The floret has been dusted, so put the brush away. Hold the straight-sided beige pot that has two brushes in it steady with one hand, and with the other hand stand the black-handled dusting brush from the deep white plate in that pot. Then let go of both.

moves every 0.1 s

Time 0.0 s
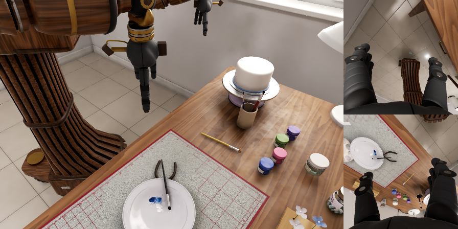C542 R484592375500600500491500600126t500425645i523574647m500574647r477574647e412527329 L542616548500600500509500400126t500576645i523426647m500426647r477426647e462586541

hold
R499501500 L499501500
R499507500e500508500 L499507500e500508500
R500515500e500514500 L500515500e500516500
R501521500e500520500 L500521500e500521500
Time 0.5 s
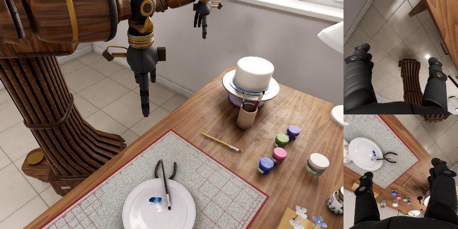C542 R484597375500600500491500600126t500425645i523574647m500574647r477574647e412531329 L542621548500600500509500400126t500576645i523426647m500426647r477426647e461590541

R501525500e500524500 L501525500e499522500
R499524500e500524500 L500524500e499522500
R499522500e500522500 L499522500e499521500
R499519500e500519500 L499518500e500520500
R500519500e500519500 L500519500e500520500
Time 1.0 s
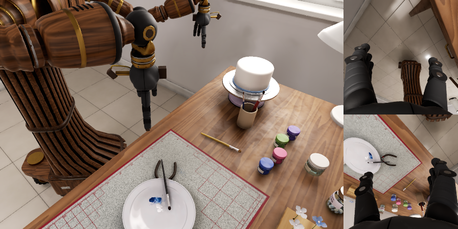C542 R484609375500600500491500600126t500425645i523574647m500574647r477574647e412543329 L542633549500600500509500400126t500576645i523426647m500426647r477426647e461601541

R500520500e500520500 L500520500e500521500
R500521500e500521500 L500521500e500521500
R498520500e499551497 L499520499e500522499
R496517499e499562497 L497517499e500522500
R499514500e500503502 L497513500e500520501
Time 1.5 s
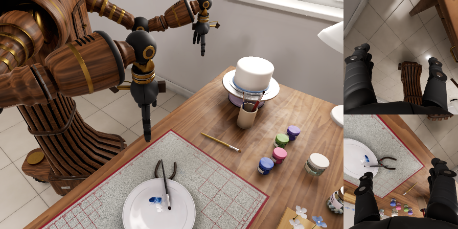C542 R483620375500600501491499600126t500425645i523574647m500574647r477574647e411564328 L542644548500600500509500400126t500576645i523426647m500426647r477426647e461613541

R501509501 L500508502e501511501
R501502503
R501499502 L501501502
R501500499
hold
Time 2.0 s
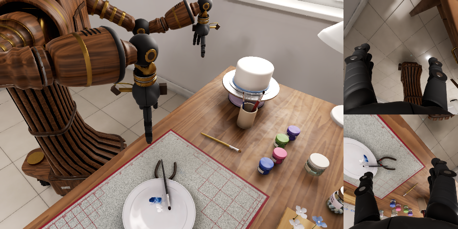C542 R484622375500600500491500600126t500425645i523574647m500574647r477574647e412552330 L543646548500600500509500400126t500576645i523426647m500426647r477426647e462616541

hold
Ri500502499r500502499 L498500501
Ri500510496r500510496
Ri500517491r500517491
R500500497i500516491r500516491e499514498 L502500497
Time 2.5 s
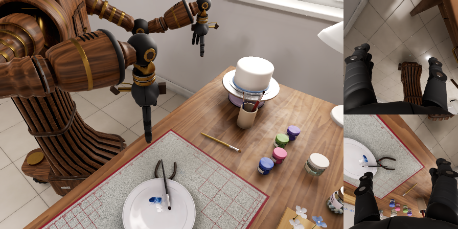C542 R484622375500600500491500600126t500425645i523585642m500574647r477585642e412558329 L541645549500600500509500400126t500576645i523426647m500426647r477426647e461616542

Ri500516490r500516490e499519498 L503501497
Ri500515489r500515489
Ri500510492r500510492e500520500
R497500500i500506495r500506495e500505500 Le500501500
Re501506500 L498498501
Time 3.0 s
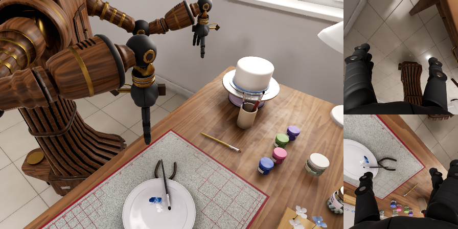C542 R483622374500600500492500600126t500424645i523601630m500574647r477601630e411566328 L542646547499600500508500400126t500576645i523426647m500426647r477426647e462617541

R502501499500497500500t500509500m500492500e504533503 L501499503
R503507495499493501500t500512500m500488500 L499504503
R505510488499488502500t500511500m500489500 L500501502
R505511484500484502500t500509499m500490499
R504512483500482502500t500508499m500489499 L499499500
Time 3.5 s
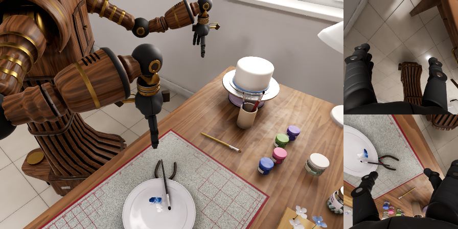C542 R486626369498600500471499596103t500438645i523603629m500559647r477603629e412576329 L542646549500600500509500400126t500576645i523426647m500426647r477426647e461614541

R504512483500482502500t500507500m500489500
R504512483500482502500t500506500m500488500
R503512481500482502500t500507500m500487496e498452496 L501500498
R503512482501482501500t500508500m500488493e501450498
R503511484502481501500t500508500m500487486e503479500
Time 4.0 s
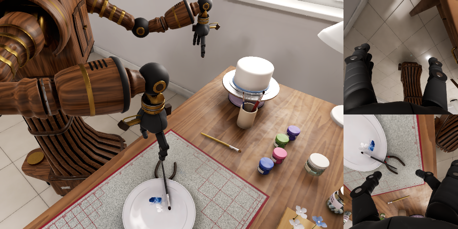C542 R488633360494600500440496580075t500447645i523603629m500539642r477603629e412565328 L542645548500600500509500400126t500576645i523426647m500426647r477426647e461614541

R503511485502482501500t500509499m500488487e502491501
R503511485502482501500t500509496m500489491e506481502
R503510486502482502500t500510493m500490496e508472504
R503509488502482501500t500509490m500489499e512475505
R504509490503482501500t500513487m500495500e511479505
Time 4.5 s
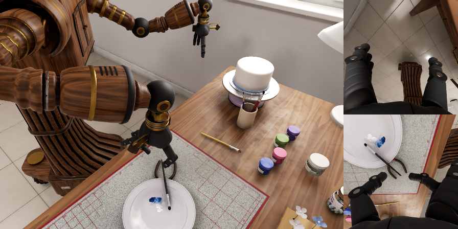C542 R489639352491600502416491554044t500461638i523603629m500523631r477603629e415554330 L543646548500600500509500400126t500576645i523426647m500426647r477426647e461614541

R503509491504482501500t500511489m500495500e512482506 L498499501
R503508491504482500500t500509493m500496500e512485507 L499499500
R505507492504482500500t500506497e513485507
R506508493504482500500t500505500 L502500499
R506507494504482500500t500509501
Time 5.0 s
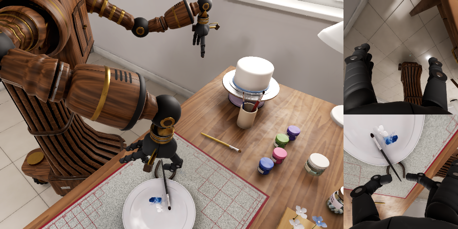C542 R491644348489599506404488524028t500473628i523603629m500518631r477603629e423545334 L542646548500600500509500400126t500576645i523426647m500426647r477426647e461614541

R506505496505482500500t500506501
R506504498505483499500t500505500
R507504500505483499500t500499500m500499500
R508503501505483499500t500502498i500498501m500494497r500498501
R507502501505485498500t500502500i500500499m500501500r500500499
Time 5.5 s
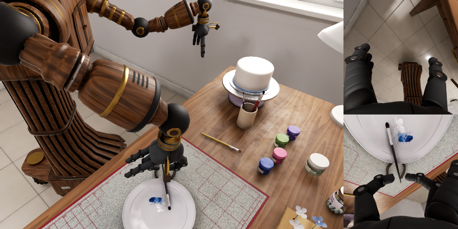C542 R496646347487598511401488487019t500478629i523601630m500515629r477601630e433539339 L542646548500600500509500400126t500576645i523426647m500426647r477426647e461614541

R506501501504488498500t500504498i500499501m500496498r500499501
R503500501502492499500t500502501i500502499m500503502r500502499
R501500501m500502501
Rt500500501 L500500500
hold
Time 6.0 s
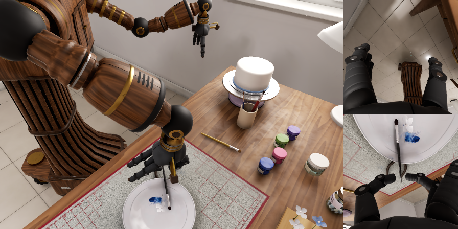C542 R497647347487598513403490478019t500480629i523602630m500518630r477602630e436538341 L542646548500600500509500400126t500576645i523426647m500426647r477426647e461614541

hold
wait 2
R499499500
hold
hold
R498507501
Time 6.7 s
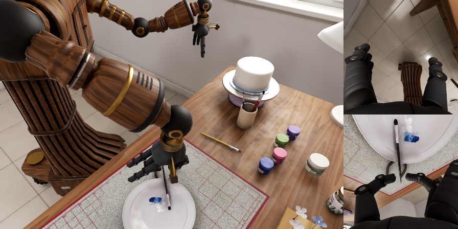C542 R497647347487598513403490478019t500480629i523602630m500518630r477602630e435538341 L542646548500600500509500400126t500576645i523426647m500426647r477426647e461614541

R497515502
R497520502
R498520502
R498515502
R498509502
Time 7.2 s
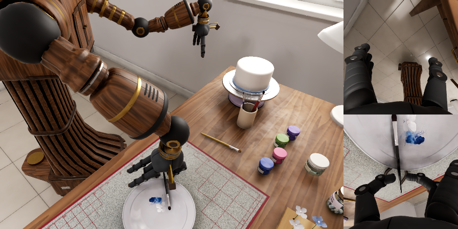C542 R496657349487598513403490478019t500480629i523602630m500518630r477602630e440540343 L542646548500600500509500400126t500576645i523426647m500426647r477426647e461614541

L499499500
R499501500
L499499500
L500500501
hold
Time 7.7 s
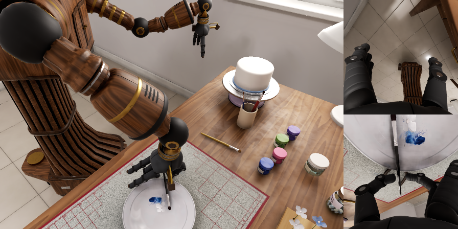C542 R495657349487598513403490478019t500480629i523602630m500518630r477602630e441540343 L542646548500600500509500400126t500576645i523426647m500426647r477426647e461614541

R499499500
hold
Rt500506500m500495500
hold
Rm500495500
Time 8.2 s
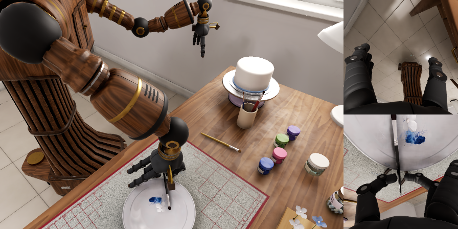C542 R495657349487598513403490478011t500485629i523602630m500514631r477602630e441541343 L542646548500600500509500400126t500576645i523426647m500426647r477426647e461614541

Rt500504500m500495500
Rt500503500m500495500
Rt500503500m500495500
R499500499t500504499m500495500
Rt500504499m500495500
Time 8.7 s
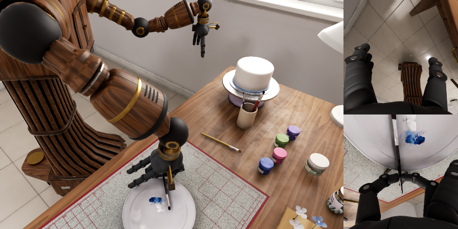C542 R495657349487598513403490478001t500489629i523602630m500507631r477602630e441541343 L542646548500600500509500400126t500576645i523426647m500426647r477426647e461614541

Rt500504499
R500499500t500500499m500499499
Rt500502498i500499501m500495496r500499501
Rt500503497i500495504m500493495r500495504
Ri500492507m500494496r500492507
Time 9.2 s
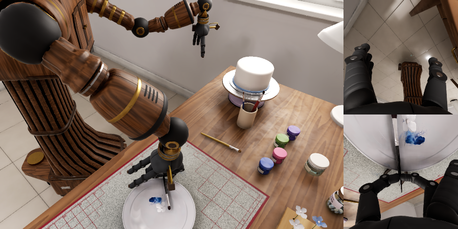C542 R495657349487598513403490478000t500489629i523599632m500507630r477599632e440541343 L542646548500600500509500400126t500576645i523426647m500426647r477426647e461614541

hold
Ri500494505m500494497r500494505
Ri500493505r500493505
hold
R500500500 L500500500
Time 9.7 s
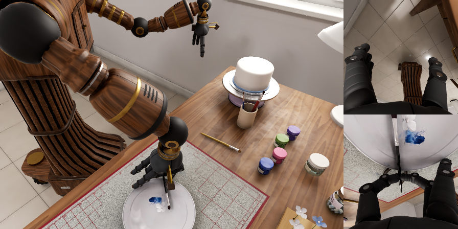C542 R495657349487598513403490478000t500489629i523588641m500507631r477588641e440541343 L542645549500600500509500400126t500576645i523426647m500426647r477426647e461614541

L502500499
R501500499
L500499500
R500500500
L498500501
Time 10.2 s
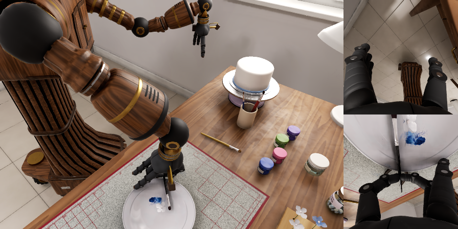C542 R495657349487598513403490478000t500489629i523586642m500507631r477586642e441541343 L542646548500600500509500400126t500576645i523426647m500426647r477426647e461614541

hold
hold
R500494500499499500500 L500499500
R500486501497499499500
R499479501495499498500
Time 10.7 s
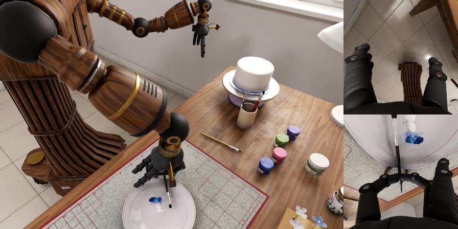C542 R496655349487599511403490477000t500489629i523586642m500507631r477586642e439540342 L542646548500600500509500400126t500576645i523426647m500426647r477426647e461614541

R499475501494500498500
R499481500496500499500
hold
hold
hold
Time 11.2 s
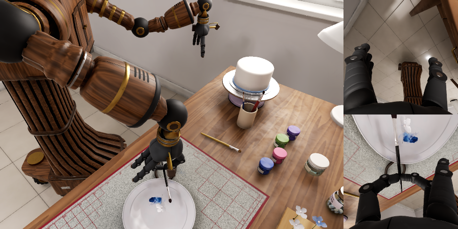C542 R495648349489599505403490477000t500489629i523586642m500507631r477586642e433538340 L542646548500600500509500400126t500576645i523426647m500426647r477426647e461614541

R500499500
R499498501
R499498501
R499499501
hold
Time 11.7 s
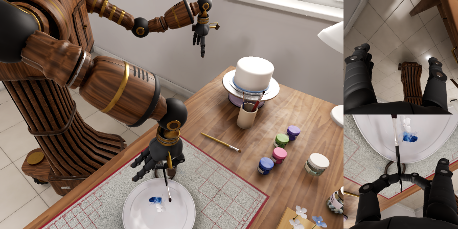C542 R495647349489599505403490477000t500489629i523586642m500507631r477586642e433538339 L542646548500600500509500400126t500576645i523426647m500426647r477426647e461614541

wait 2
Li500497499r500497499
Li500489495r500489495
Li500482491r500482491
Li500481489r500481489
Li500484490r500484490
Li500489492r500489492
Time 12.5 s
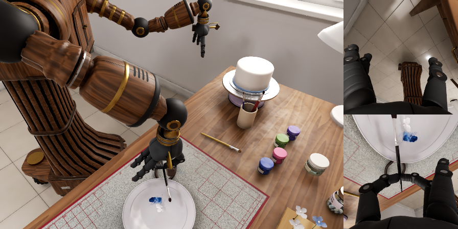C542 R495647349489599505403490477000t500489629i523586642m500507631r477586642e433538339 L542646548500600500509500400126t500576645i523406636m500426647r477406636e461614541

Li500492493r500492493
hold
Lt500498500i500498498m500502500r500498498
R506494500500498497500 L499498497499501497500t500490500m500510500
R514487501500495494500 L499495493499503494500t500488500m500512500
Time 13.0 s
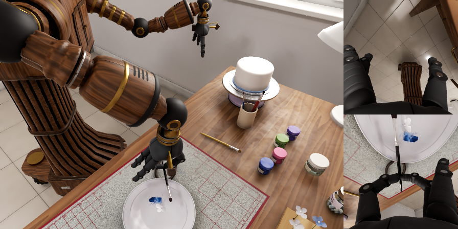C542 R496646349491599505403492476000t500489629i523586642m500507631r477586642e432538339 L542645548502600499508499400126t500573645i523401632m500429647r477401632e460615541

R522479502500493490500 L499492489497506491500t500489500m500511500
R528473503501491486500 L499491487496509489500t500491499m500511499
R528471503501489485500 L499490487495511489500t500493500m500511500
R527470503500489485500 L499489486494511490500t500494500m500511500
R526470503500489485500 L500489486494512491500t500494500m500512499
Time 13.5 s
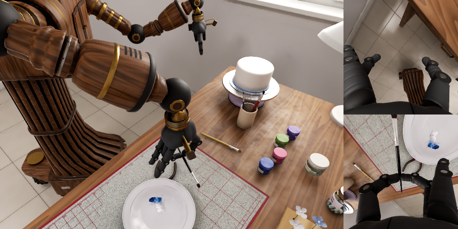C542 R511632350514599505410515459000t500489629i523586642m500507631r477586642e427535338 L542640540519598489490491401094t500559645i523400632m500447647r477400632e455623540

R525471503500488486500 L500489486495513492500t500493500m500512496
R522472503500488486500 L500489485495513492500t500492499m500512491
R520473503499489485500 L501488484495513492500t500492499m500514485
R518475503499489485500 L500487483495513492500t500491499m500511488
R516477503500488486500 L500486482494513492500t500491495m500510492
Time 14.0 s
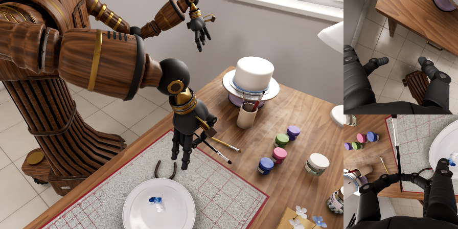C542 R524617352538592509428536440000t500489629i523586642m500507631r477586642e420536335 L542634531530592474464486408063t500549645i523400632m500468633r477400632e453626540

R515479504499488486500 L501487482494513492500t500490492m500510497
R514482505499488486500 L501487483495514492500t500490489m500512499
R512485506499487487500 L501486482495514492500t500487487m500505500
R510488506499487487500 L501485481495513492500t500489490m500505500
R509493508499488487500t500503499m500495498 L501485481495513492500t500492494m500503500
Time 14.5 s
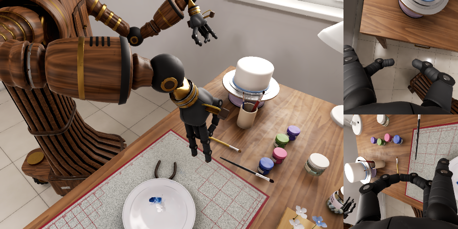C542 R531608354555581518453548426000t500490628i523586642m500504629r477586642e414546331 L543627522534585459442484420037t500534632i523400632m500479630r477400632e452626540

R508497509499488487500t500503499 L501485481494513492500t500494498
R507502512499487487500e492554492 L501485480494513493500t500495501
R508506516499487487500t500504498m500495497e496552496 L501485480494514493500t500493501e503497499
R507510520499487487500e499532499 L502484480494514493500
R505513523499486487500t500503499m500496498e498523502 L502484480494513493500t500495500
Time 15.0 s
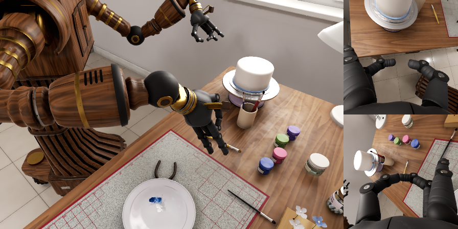C542 R536609362569565533488554417000t500491628i523586642m500504630r477586642e412569328 L544618509532573440420487442024t500524629i523400631m500482630r477400631e455623539

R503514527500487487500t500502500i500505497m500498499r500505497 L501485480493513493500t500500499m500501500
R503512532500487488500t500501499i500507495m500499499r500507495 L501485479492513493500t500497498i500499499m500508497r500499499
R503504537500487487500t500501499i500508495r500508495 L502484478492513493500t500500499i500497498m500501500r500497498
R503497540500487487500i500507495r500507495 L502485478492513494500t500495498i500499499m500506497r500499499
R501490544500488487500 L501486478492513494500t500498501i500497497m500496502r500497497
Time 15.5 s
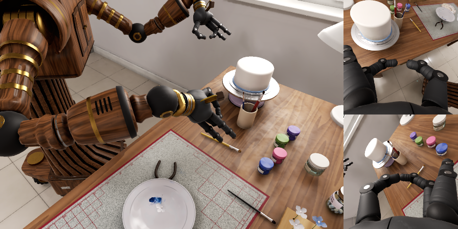C542 R538613379572550548520552417000t500490629i523591639m500505630r477591639e413594333 L544610498524561425407491463017t500521628i523399631m500486629r477399631e458619537

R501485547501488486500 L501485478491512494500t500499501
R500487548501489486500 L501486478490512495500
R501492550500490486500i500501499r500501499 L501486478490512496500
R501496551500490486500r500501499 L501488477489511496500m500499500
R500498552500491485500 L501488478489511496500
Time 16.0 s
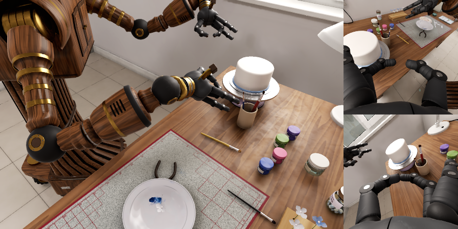C542 R539607409570529565552541425000t500490628i523595636m500505630r477595636e421618348 L544601484508543410401496489019t500520629i523397629m500483631r477397629e462613533

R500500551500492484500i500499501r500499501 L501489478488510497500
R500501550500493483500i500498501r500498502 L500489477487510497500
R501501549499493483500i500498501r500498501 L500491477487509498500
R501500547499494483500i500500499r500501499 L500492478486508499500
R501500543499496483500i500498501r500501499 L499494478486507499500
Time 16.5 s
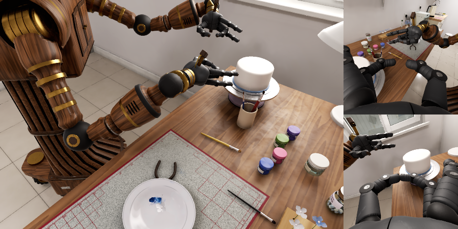C542 R540607436567509574572519433000t500490628i523593637m500505630r477593637e427640377 L544595471492519402400500509019t500520629i523397629m500482631r477397629e466606529

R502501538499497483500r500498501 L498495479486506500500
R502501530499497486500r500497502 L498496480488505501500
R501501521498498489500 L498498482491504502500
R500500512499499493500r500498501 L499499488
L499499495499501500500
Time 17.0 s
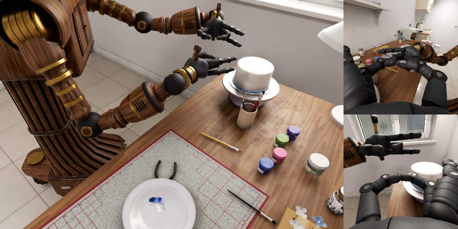C542 R542607451564495576577500436000t500490628i523591638m500505630r477591638e428647395 L543594461483500401401500517019t500520629i523397629m500482631r477397629e468602525

R499499500500500500500
hold
hold
R497502492t500499499i500501499m500500499r500502499
R493503480t500496500i500506496m500506500r500507495
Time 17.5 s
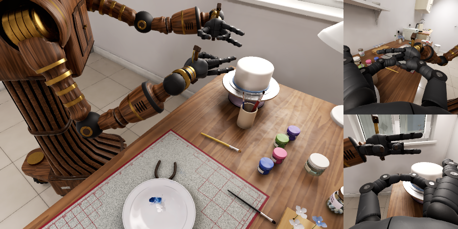C542 R541607450564495576577500436000t500490628i523591638m500505630r477591638e427647394 L543593461482500402402500518019t500520629i523397629m500482631r477397629e468601525

R492505470499503504500t500492501i500509493m500511501r500510493
R494506464498507509500t500492501i500510492m500511501r500510492 L499499499
R496506463497509512500
R500507465496510513500t500497500m500503500
R502509465496511513500
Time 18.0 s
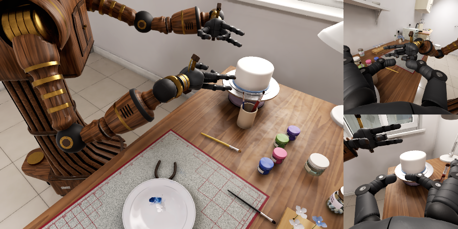C542 R538610433572507569569508428016t500482629i523601630m500516631r477601630e420640372 L543593461482500402402500518019t500520629i523397629m500482631r477397629e468601525

R502510462496511513500
R502510459496511514500
R503511457496511514500
R504513456496511514500
R505513454496511514500
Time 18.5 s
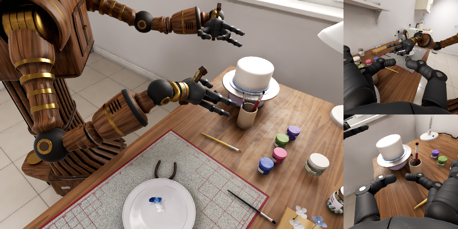C542 R540618408579534550547519414017t500482629i523602629m500516631r477602629e417625352 L543593461482500402402500518019t500520629i523397629m500482631r477397629e468601525

R506513454496510513500
R507514454496510513500
R507515454496511514500
R507516454496511514500
R508516455495511514500
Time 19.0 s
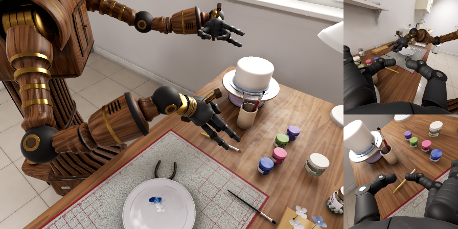C542 R543627382575557532523522405017t500482629i523602629m500516631r477602629e418614344 L543593461482500402402500518019t500520629i523397629m500482631r477397629e468601525

R508516456495511514500
R508517458496510513500
R509518459496510513500
R509518461495511514500
R509518463495511514500
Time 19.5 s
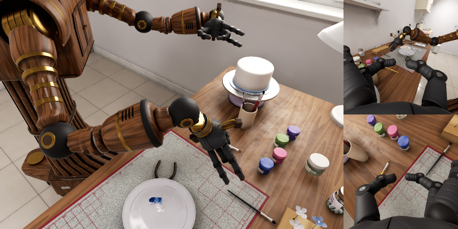C542 R547636360564576515501519402017t500482629i523602629m500516631r477602629e429616350 L543593461483501402402500518019t500520629i523397629m500482631r477397629e468601525

R509518466495511514500
R509518468495511514500
R509518472495511514500
R508517476495511513500 L498499500
R508518480495511513500 L499499500
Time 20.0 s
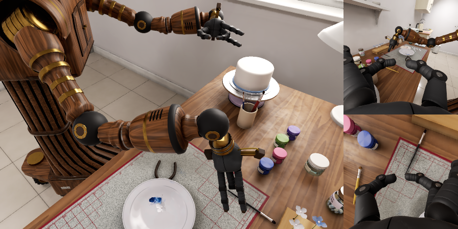C542 R551648340540592497475508403017t500482629i523602629m500516631r477602629e447615361 L542593462483501401401500517020t500520629i523397629m500482631r477397629e467601525

R508519483495510513500
R507517488496509511500 L501500499
R506515492497507508500
R503510496497503504500
R501503500
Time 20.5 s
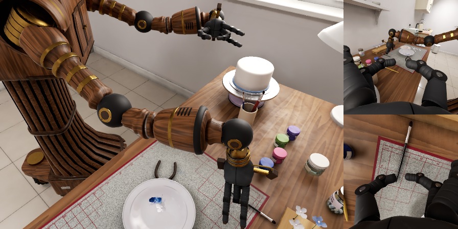C542 R554657334522597489462498408017t500482629i523602629m500516631r477602629e461608371 L543594461482500402402500518020t500520629i523397629m500482631r477397629e468601525

hold
hold
R500500501500500500500
hold
R500502500
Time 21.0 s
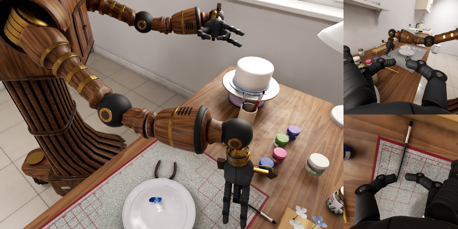C542 R554657334522597487462497408017t500482629i523602629m500516631r477602629e461608371 L543594461482500402402500518020t500520629i523397629m500482631r477397629e468601525

R502508499
R504516498
R505520498500501500500
R505519498
R503512498
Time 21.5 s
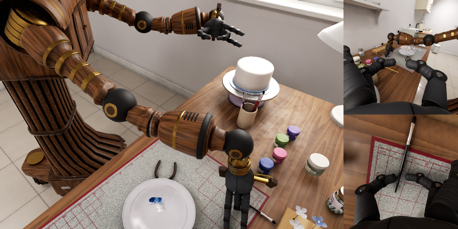C542 R556666333521597488461497408017t500482629i523602629m500516631r477602629e464606374 L543594461483500402402500517020t500520629i523397629m500482631r477397629e468601525

R501505499
R500502500
R500501500t500501500
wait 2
Rt500500501
hold
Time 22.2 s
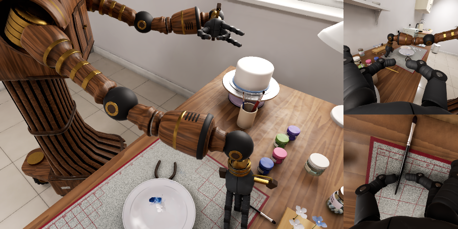C542 R556667333522597487461496408016t500483628i523602629m500516631r477603629e465605374 L543593461482500402402500518020t500520629i523397629m500482631r477397629e468601525

hold
Rt500500501
R500502499
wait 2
Rt500500502
hold
Rt500504501m500495500
hold
